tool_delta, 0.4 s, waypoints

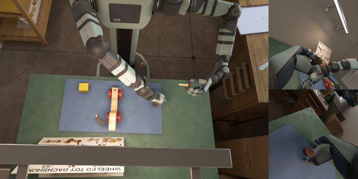R 191 1041 293, -1 100 0, 99 1 -14, 40, tips 13 13 104, 20 66 105, 5 65 105, -8 34 55. L 318 846 311, -100 -1 6, 6 2 100, 21, tips 13 -21 104, 20 -54 105, 5 -56 105, -8 -36 46. Base. Camera 1065, 6 95 32, 100 -6 0

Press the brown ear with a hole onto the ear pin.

R500500504499501500499t500500499i500500500r500500499 L500500500500500500486t501485497i499507498m499507498r500500500 B500500500
